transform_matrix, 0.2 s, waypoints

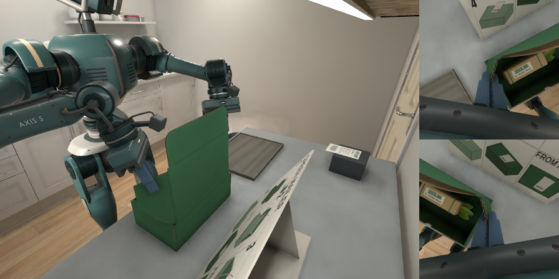R 522 -211 211, 28 20 -94, 66 -75 4, 2. L 526 82 211, 28 -21 -94, -65 -76 -3, 2. Base. Camera 853 -456 517, -52 73 -45, 82 58 -1
right matrix: 0.694 0.662 0.284 0.522 0.632 -0.749 0.201 -0.211 0.345 0.040 -0.938 0.211; gripper: 0.002
left matrix: 0.704 -0.651 0.285 0.526 -0.618 -0.758 -0.208 0.082 0.351 -0.029 -0.936 0.211; gripper: 0.002
base: 0.000 0.000 0.000

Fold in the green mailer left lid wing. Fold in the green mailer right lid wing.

right matrix: 0.781 0.528 0.333 0.516 0.503 -0.848 0.167 -0.205 0.371 0.037 -0.928 0.211; gripper: 0.004
left matrix: 0.793 -0.517 0.322 0.519 -0.492 -0.856 -0.162 0.076 0.359 -0.030 -0.933 0.209; gripper: 0.004
